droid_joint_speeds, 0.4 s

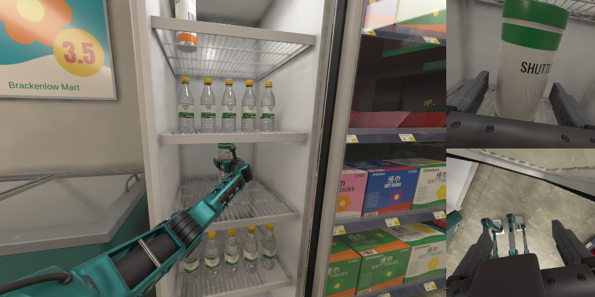R joints 133 36 -116 80 -57 98 -142, 483 -226 204, 0 0 -100, 0 -100 0, 94. L joints 66 19 -26 49 -46 -62 -112, 729 464 173, 59 81 0, 81 -59 0, 94. Torso joints 21. Camera 117 53 359, 81 56 -17, 57 -82 0

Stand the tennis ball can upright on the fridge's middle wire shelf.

[0.00, 0.00, 0.00, 0.00, 0.00, 0.00, 0.00, 0.00, -0.41, 0.02, 0.01, 0.94, 0.04, -0.50, -0.30, 0.00, 0.000]
